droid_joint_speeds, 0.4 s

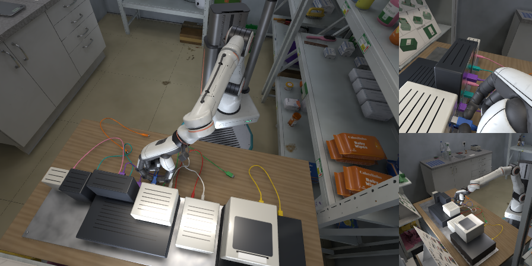R joints 36 16 86 -56 62 91, 566 -492 102, 42 -17 -89, -45 -89 -5, 1, tips 25 51 153, 25 83 158, 9 64 89, -14 61 79, -31 60 72. Torso joints 284. Base. Camera 854 -434 810, -54 18 -82, 24 97 5

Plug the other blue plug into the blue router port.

[-0.04, 0.00, 0.04, -0.14, 0.00, 0.10, 1.00, -0.001, 0.016, -0.012, 0.005, -0.019, -0.014, 0.000, 0.000, 0.000, 0.000, 0.000, 0.000, 0.000, 0.000, 0.000, 0.000, 0.000, 0.000, 0.000]
